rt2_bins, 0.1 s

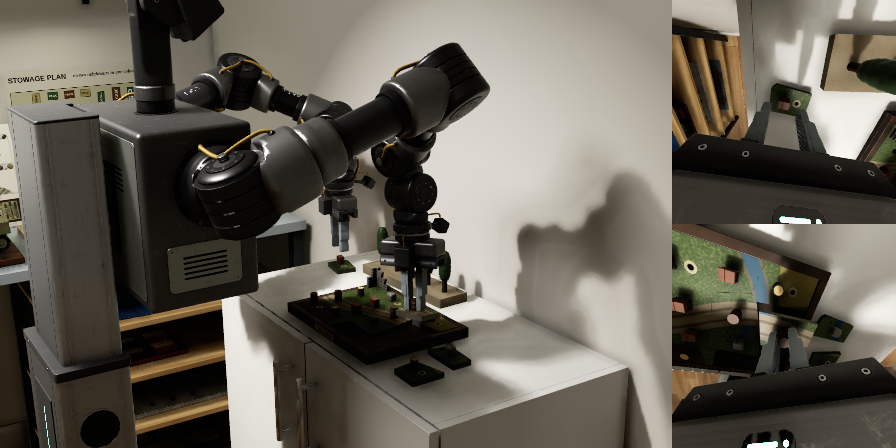R 479 -105 873, -3 -10 -99, 48 -88 8, 13. L 580 332 858, 0 0 -100, -17 -99 0, 36. Base. Camera -431 -1379 1481, 49 83 -28, 86 -51 -3

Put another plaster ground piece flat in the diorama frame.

0 128 128 127 128 128 128 255 128 128 128 128 128 128 172 128 128 128
